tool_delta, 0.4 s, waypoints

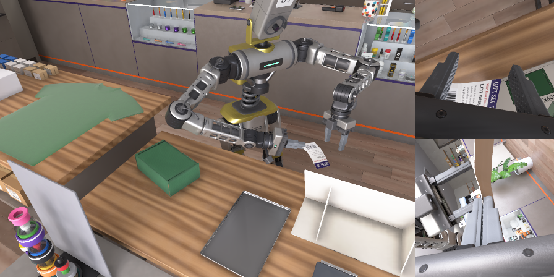R 335 716 931, 99 16 -4, -15 97 17, 0. L 460 711 931, 2 100 -5, 43 -6 -90, 62. Base. Camera 892, -3 58 81, 100 4 0

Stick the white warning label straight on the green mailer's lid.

R500500500 L500500500500500500500 B444506368
